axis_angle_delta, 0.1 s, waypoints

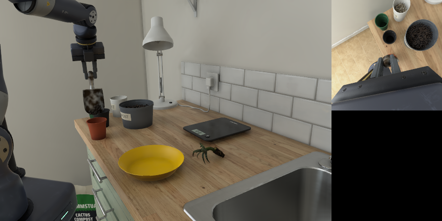R 36 497 242, -21 30 -93, 82 57 0, 21. Camera 588 -352 377, -28 92 -28, 96 28 -5

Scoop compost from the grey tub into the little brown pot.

position: 0.9 -1.7 0.0; rotation: 0.80 0.50 0.34 7.5; gripper: 0.0
